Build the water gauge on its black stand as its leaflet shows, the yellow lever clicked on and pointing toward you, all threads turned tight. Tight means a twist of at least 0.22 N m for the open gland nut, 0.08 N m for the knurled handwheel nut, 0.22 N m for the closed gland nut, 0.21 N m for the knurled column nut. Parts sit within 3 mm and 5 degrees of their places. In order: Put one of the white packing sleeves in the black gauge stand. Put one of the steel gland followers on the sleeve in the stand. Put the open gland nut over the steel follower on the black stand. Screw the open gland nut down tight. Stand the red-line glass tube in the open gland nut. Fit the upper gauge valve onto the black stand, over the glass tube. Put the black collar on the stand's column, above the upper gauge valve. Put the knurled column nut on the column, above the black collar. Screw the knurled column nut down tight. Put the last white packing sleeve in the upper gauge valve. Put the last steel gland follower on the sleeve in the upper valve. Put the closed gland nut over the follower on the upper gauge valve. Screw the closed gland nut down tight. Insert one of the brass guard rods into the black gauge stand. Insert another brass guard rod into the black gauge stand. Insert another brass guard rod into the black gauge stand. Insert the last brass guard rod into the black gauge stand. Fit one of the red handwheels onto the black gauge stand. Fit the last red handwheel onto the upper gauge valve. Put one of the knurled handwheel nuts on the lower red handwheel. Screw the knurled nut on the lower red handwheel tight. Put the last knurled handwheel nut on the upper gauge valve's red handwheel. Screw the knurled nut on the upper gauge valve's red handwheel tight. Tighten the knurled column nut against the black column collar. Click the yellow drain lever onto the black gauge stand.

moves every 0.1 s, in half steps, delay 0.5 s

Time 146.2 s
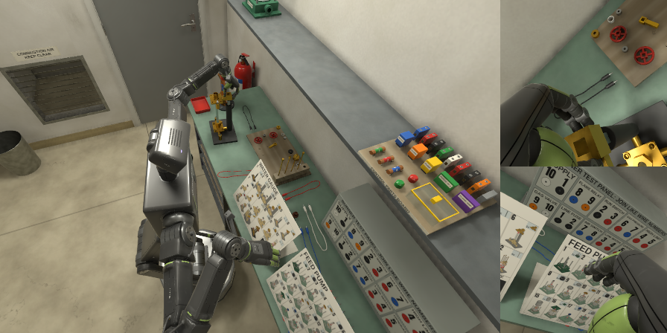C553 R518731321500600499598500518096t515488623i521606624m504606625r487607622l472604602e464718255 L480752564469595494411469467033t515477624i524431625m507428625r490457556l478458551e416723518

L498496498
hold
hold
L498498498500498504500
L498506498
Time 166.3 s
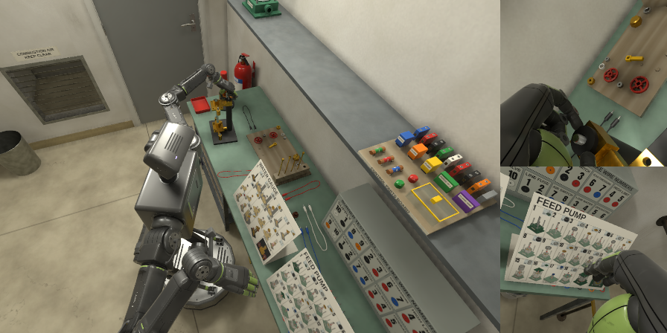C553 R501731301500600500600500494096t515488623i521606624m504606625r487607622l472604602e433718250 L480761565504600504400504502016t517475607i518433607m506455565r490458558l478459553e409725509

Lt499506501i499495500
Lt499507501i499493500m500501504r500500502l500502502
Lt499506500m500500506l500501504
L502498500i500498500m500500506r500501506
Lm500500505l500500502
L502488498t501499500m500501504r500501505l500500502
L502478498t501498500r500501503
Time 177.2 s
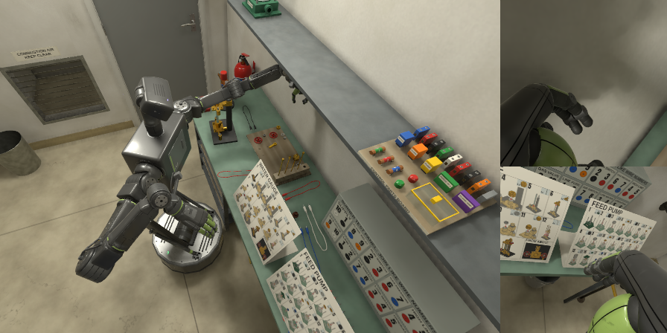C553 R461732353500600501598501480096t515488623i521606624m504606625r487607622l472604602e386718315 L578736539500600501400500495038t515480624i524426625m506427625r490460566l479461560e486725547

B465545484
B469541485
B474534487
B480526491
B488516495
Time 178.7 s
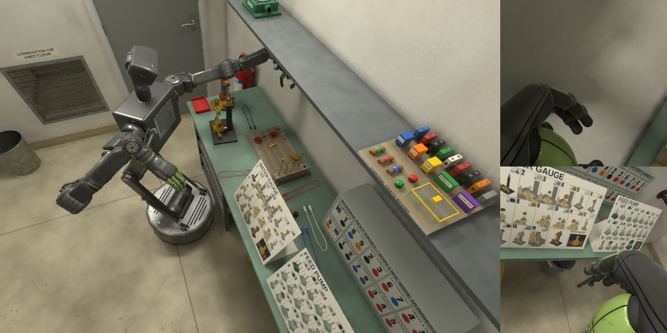C553 R429731398500600500595500470096t515488623i521606624m504606625r487607622l472604602e350718366 L564736572500600500400500506038t515480624i524426625m506427625r490460566l479461560e475725587

L489518506
L481544512500498500500
L485570511
L493586505
L498594502
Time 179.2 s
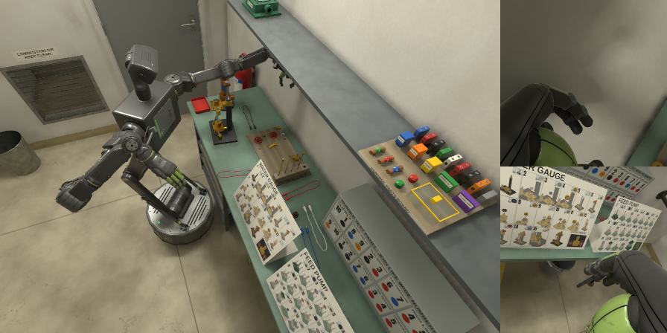C553 R429731399500600500595500470096t515488623i521606624m504606625r487607622l472604602e350718367 L564736573500600500400500506038t515480624i524426625m506427625r490460566l479461560e475725587

L498592500
L498592500
L498592500
L496594499
L498594502e487528505
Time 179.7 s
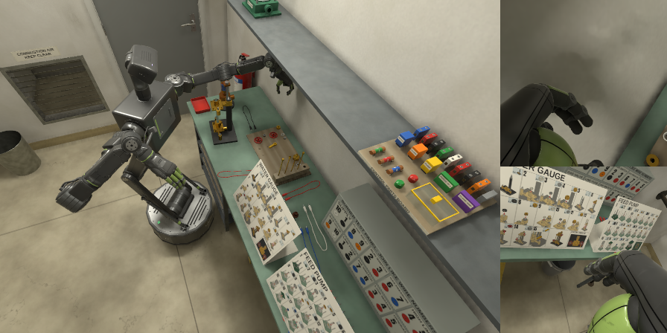C553 R429731400500600500595500470096t515488623i521606624m504606625r487607622l472604602e350718367 L562756575500600500400500505038t515480624i524426625m506427625r490460566l479461560e469736594

L498592502
L498592502
L496594499
L498588500
L498570500
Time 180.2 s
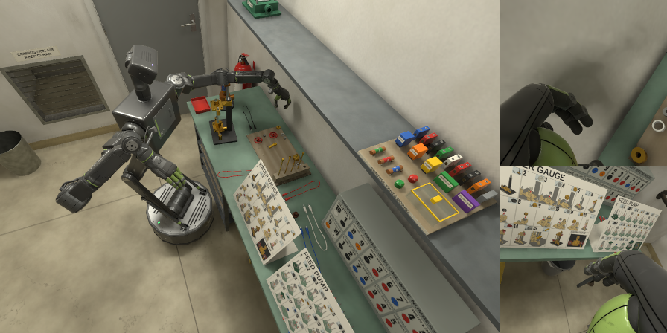C553 R429731399500600500595500470096t515488623i521606624m504606625r487607622l472604602e350718367 L562782575500600500400500505038t515480624i524426625m506427625r490460566l479461560e465745597

L498548500
L498522502
hold
hold
hold
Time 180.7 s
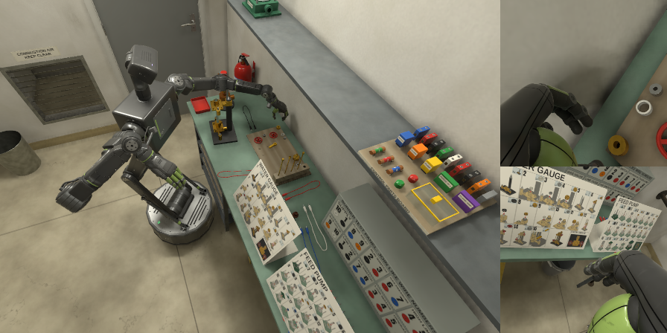C553 R429731399500600500595500470096t515488623i521606624m504606625r487607622l472604602e350718367 L562807575499600500400499505038t515480624i524426625m506427625r490460566l479461560e464754594

hold
L501508494
L504522489
L505536487
L505542487
L502536490502500498500
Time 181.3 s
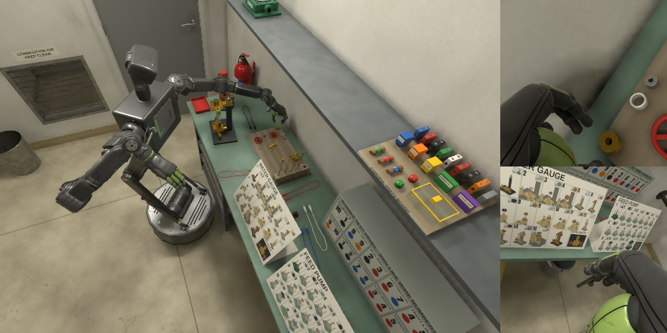C553 R429731399500600500595500470096t515488623i521606624m504606625r487607622l472604602e350718367 L562810575500600500400500505038t515480624i524426625m506427625r490460566l479461560e464755593

L499524496
L498512500
hold
L498502502t500499500
hold
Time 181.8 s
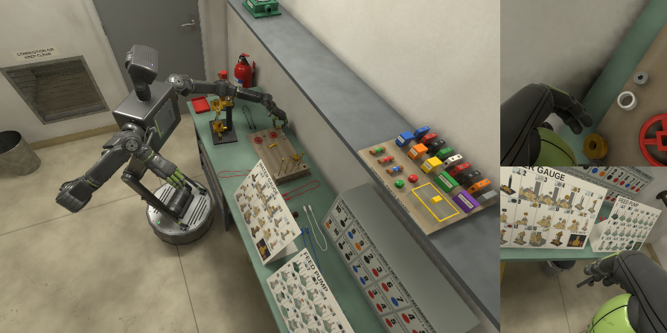C553 R429731399500600500595500470096t515488623i521606624m504606625r487607622l472604602e350718367 L563819572500600500400500505038t515480624i524426625m506427625r490460566l479461560e465759588

hold
L498500500
L498498500t500495500i500505500m500504500
L498496502t500496500
Lt500496500m500504500
Lt500496500i500499500m500504500
Lm500504500
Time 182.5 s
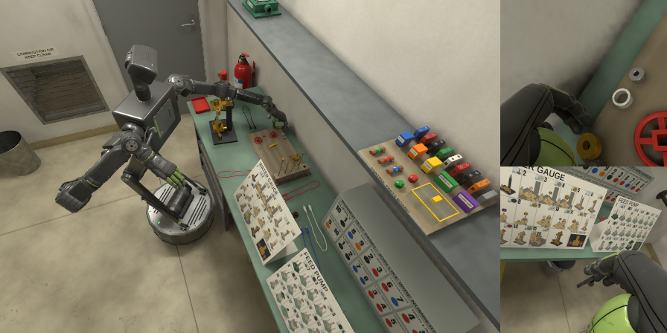C553 R429731399500600500595500470096t515488623i521606624m504606625r487607622l472604602e350718367 L563821572500600500400500504038t515480624i524426625m506427625r490460566l479461560e466760587

Lt500496500m500504500
Lt500496500m500504500
Lt500499500m500504500
Lt500497499i500503499m500501499l500500499
Lt500490497i499506499m500504498r500500497l500500498
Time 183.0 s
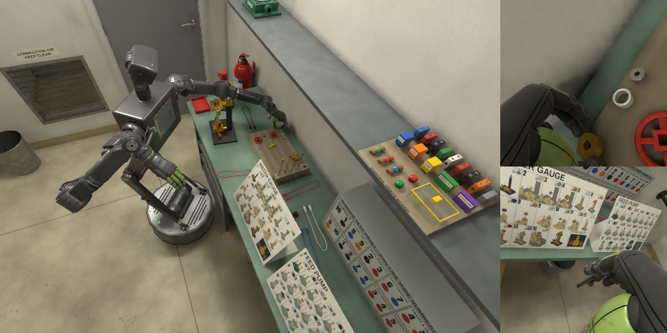C553 R429731399500600500595500470096t515488623i521606624m504606625r487607622l472604602e350718367 L563821572500600500400500504029t515475624i524428626m506433625r490460566l479461560e465760588

L498498500t501483495i499509498m500506497l501500497
Lm500508497r500500497
Li500505499m500510496r500500497l501499497
L498492500r500500497
L498484500r500500497l501499498
L500474500r500500497l500500498
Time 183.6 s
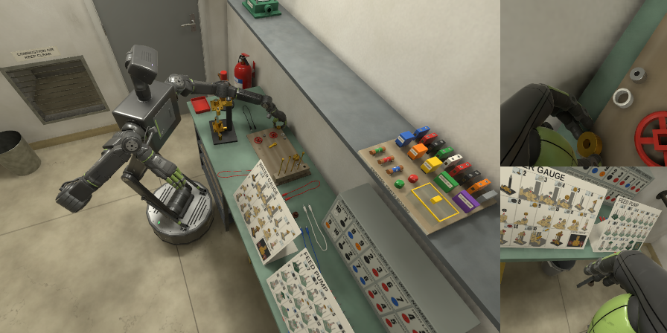C553 R429731399500600500595500470096t515488623i521606624m504606625r487607622l472604602e350718367 L563821572500600500400500505023t516471624i523431625m506434625r490460565l478461559e465760588

L498466500l500500498
L498458502r500499497l500500498
L498458502
L498472500l500499498
hold
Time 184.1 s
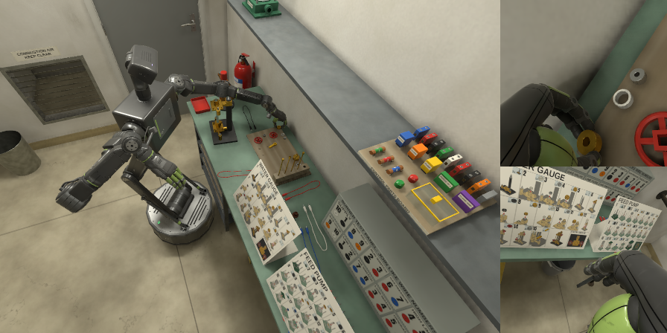C553 R429731399500600500595500470096t515488623i521606624m504606625r487607622l472604602e350718367 L563819572500600501400500505021t516470623i524434624m507434625r490460560l479460555e465759589

Lr499499499
hold
L497494497
L493478484r500499499l500499500
L488458469
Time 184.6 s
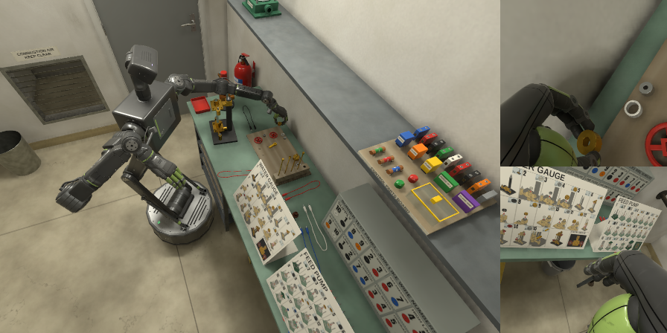C553 R429731399500600500595500470096t515488623i521606624m504606625r487607622l472604602e350718367 L563811572500600501400500505021t516470623i524434624m507434625r490459557l479460552e465756591

L484438450e500480510
L480424440
L476410448500498500500
L477402462498496502500
L480398488500494502500
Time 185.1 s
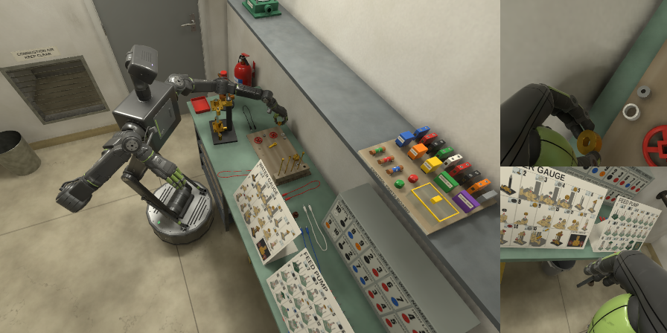C553 R429731399500600500595500470096t515488623i521606624m504606625r487607622l472604602e350718367 L562806568500600500400500505021t516470623i524434624m507434625r490458556l478458551e465755592

L480396506500492500500
L481394514500492500500
L480396518500492502500
L474398525500488502500
L465408531500482500500e494460519
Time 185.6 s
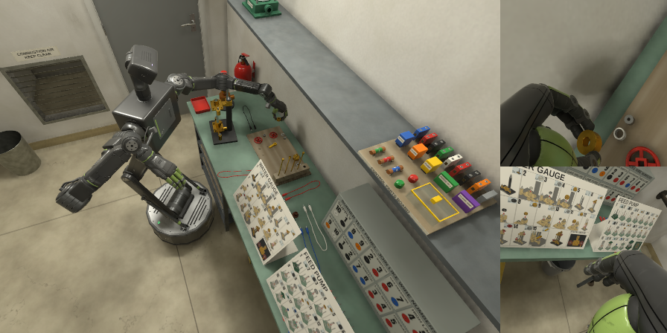C553 R429731399500600500595500470096t515488623i521606624m504606625r487607622l472604602e350718367 L557782557500600500400500502021t516470623i524434624m507434625r490458556l478458551e466748594

L450424544500474500500
L436444558500470500500
L428466566500466500500
L423486571500462500500
L423496571500462502500
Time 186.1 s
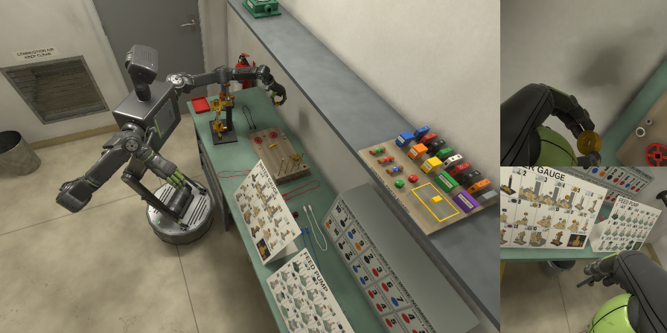C553 R429731399500600500595500470096t515488623i521606624m504606625r487607622l472604602e350718367 L550755563500600500400500490021t516470623i524434624m507434625r490458556l478458551e466738598

L423498571500462502500
L424498570500462500500
L422498569500462500500
L421496571500462502500
L424496570500462502500
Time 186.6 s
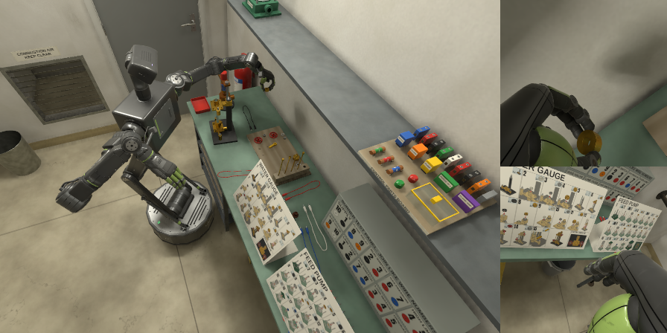C553 R429731400500600500595500470096t515488623i521606624m504606625r487607622l472604602e350718367 L531747581500600500409500459021t516470623i524434624m507434625r490458556l478458551e452732611

L424496570502462500500
L426498566502464500500e421454514
L440498552500470500500
L459496536500480500500
L480496518500490502500
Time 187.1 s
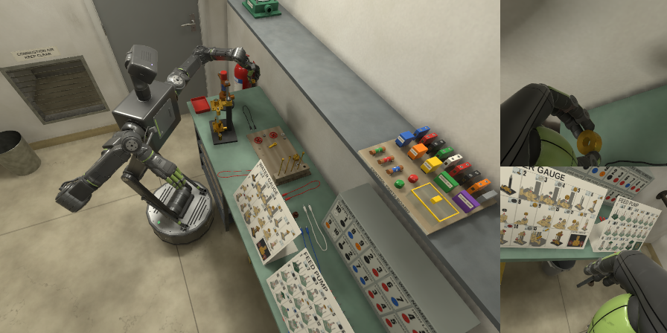C553 R429731400500600500595500470096t515488623i521606624m504606625r487607622l472604602e350718367 L511747601500600500430500429021t516470623i524434624m507434625r490458556l478458551e430720622

hold
hold
hold
hold
hold
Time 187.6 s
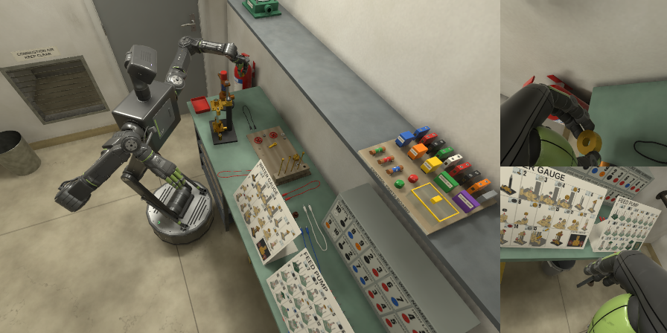C553 R428731400500600499595500470096t515488623i521606624m504606625r487607622l472604602e350718367 L497747613500600500449500414021t516470623i524434624m507434625r490458556l478458551e415711624

B500497500
L500498500 B500488500
B499475501
B499463501
B498453501
B498446501
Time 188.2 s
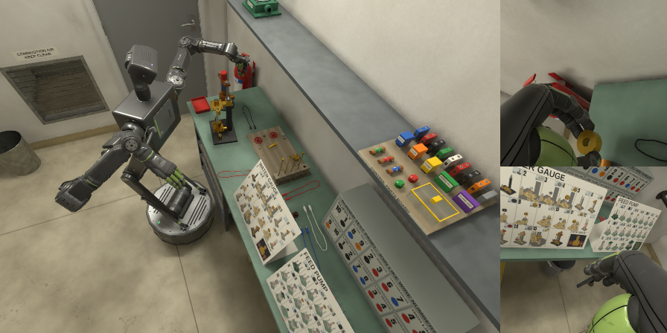C553 R429731400500600499595500470096t515488623i521606624m504606625r487607622l472604602e350718366 L497747613500600500449500414021t516470623i524434624m507434625r490458556l478458551e415712624

Lt500488497i499504499m499511496r500499500 B498443502
B499443502
B499447502
L503502505500500500500 B499453501
B499463501
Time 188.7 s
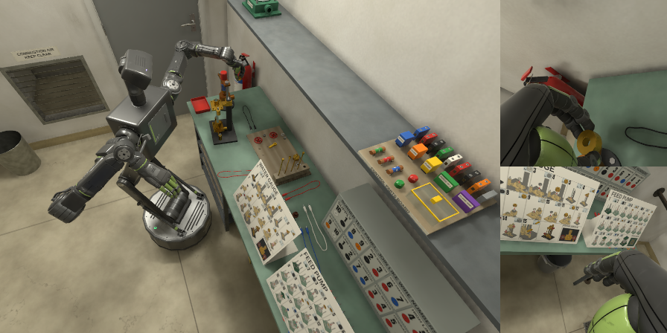C553 R423731383500600500595500470096t515488623i521606624m504606625r487607622l472604602e344720346 L491747596500600500449500414021t516470623i524434624m507434625r490458556l478458551e408712604

B499474501
B499487501
hold
hold
hold
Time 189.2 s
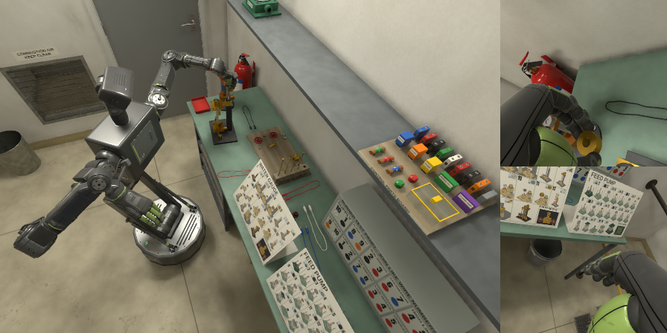C553 R414731355500600500596500471096t515488623i521606624m504606625r487607622l472604602e335717320 L481747569500600500449500414021t516471624i523435624m506435625r490457556l478458551e398712579

L499496496
hold
hold
hold
hold
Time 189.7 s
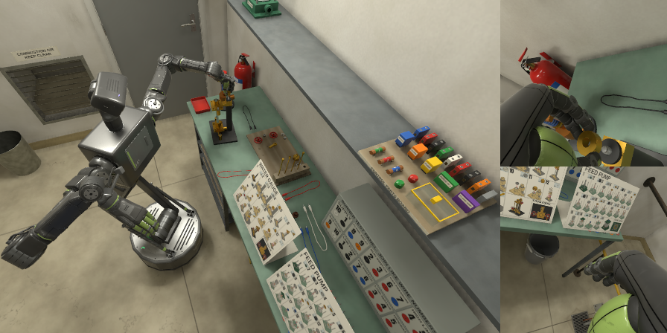C553 R412731352500600499596500471096t515488623i521606624m504606625r487607622l472604602e334717317 L479748567500600500450500414021t516471624i523435624m506435625r490457556l478458551e397712576

hold
hold
L500500498
hold
hold
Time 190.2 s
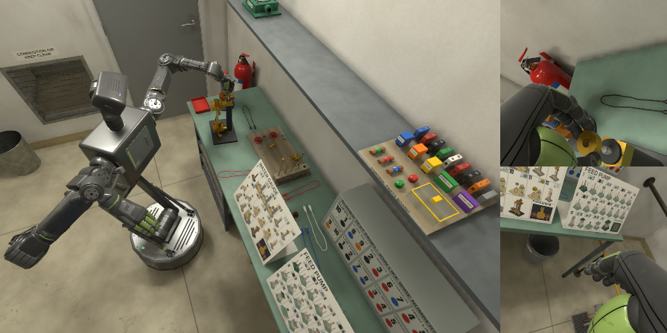C553 R412731351500600500596500471096t515488623i521606624m504606625r487607622l472604602e334718317 L479747565500600500449500414021t516471624i523435624m506435625r490457556l478458551e397712576

hold
hold
hold
hold
L500498498
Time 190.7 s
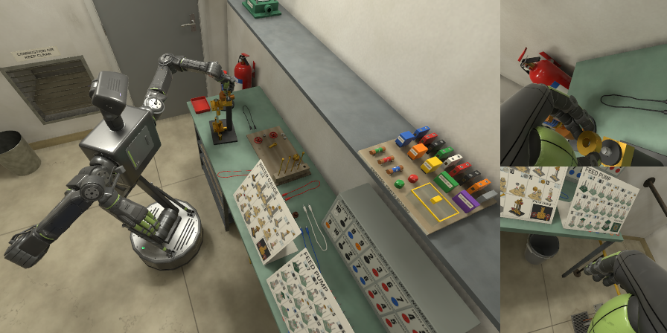C553 R413731351500600499596500471096t515488623i521606624m504606625r487607622l472604602e334718317 L479748565500600500449500414021t516471624i523435624m506435625r490457556l478458551e397712576

hold
L500498498
hold
hold
L499506496
L499514494
L499516494
L497514493
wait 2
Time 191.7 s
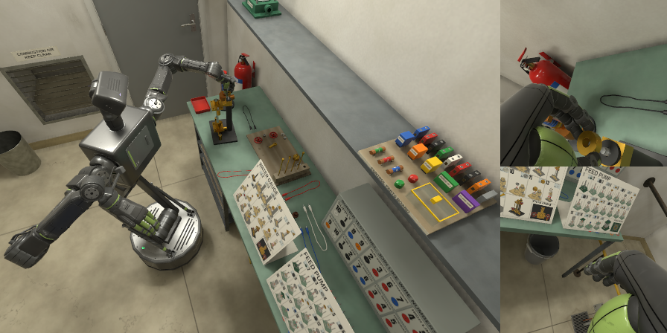C553 R413731351500600499596500471096t515488623i521606624m504606625r487607622l472604602e334718317 L479748565500600500449500414021t516471624i523435624m506435625r490457556l478458551e397712576

L500498500
hold
Lt499486496m500509496
L498504498
L498512500
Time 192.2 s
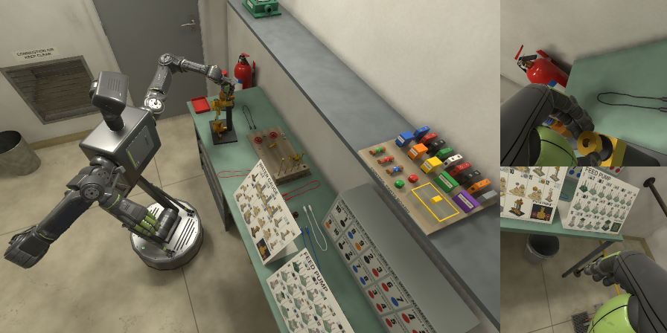C553 R412731351500600499596500471096t515488623i521606624m504606625r487607622l472604602e334718317 L479751564500600500449500414021t516471624i523435624m506435625r490457556l478458551e397712576

L498514500t499492498i500501500m500507498
L498512500t500491498
L500508502t501490498i500502500
Lt501489497i499503499m500507497
Lt501487497
Lt501486496i499504499m499508497
L500504502500508500500
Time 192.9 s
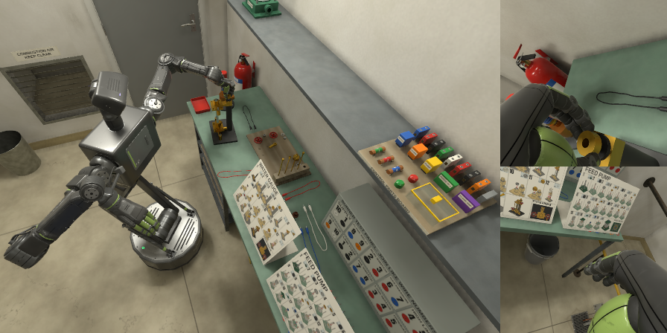C553 R412731351500600500596500471096t515488623i521606624m504606625r487607622l472604602e334718317 L479754564500600500449500414021t514471624i523434624m506436625r490457556l478458551e397711576

L500504502500542500500
L500504502500576502500
L499504504498592502500
L499506504498594500500e441502497
L502506502498590500500
L502504502498586500500
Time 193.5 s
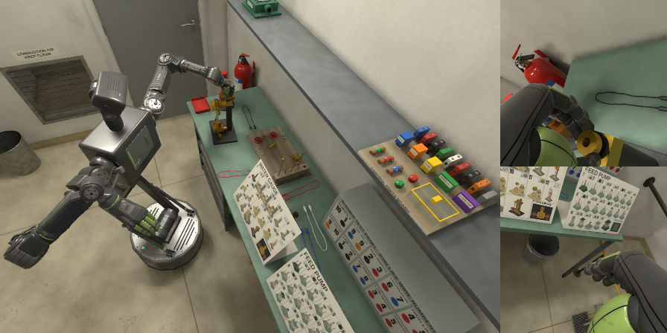C553 R412731351500600500596500471096t515488623i521606624m504606625r487607622l472604602e334718317 L479754564500600500444500417020t515471624i523435624m506437624r490457556l478458551e392709576

L502504502500564500500
L502504500500530498500t498487497
L502504500500508500500
hold
Lt498487496m500506498
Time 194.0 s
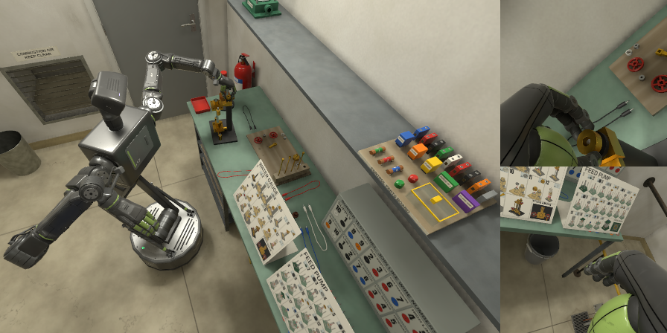C553 R412731351500600500596500471096t515488623i521606624m504606625r487607622l472604602e334718317 L479754564500600500401500485020t516470624i523434625m505437624r490457556l478458551e380710575

Lt499494498i500502499m500503499
Lt501500500i500499500m500499500
Lt500502500i500497500m500498500
Lt500504500i500495500m500496500
Lt500504500m500496500
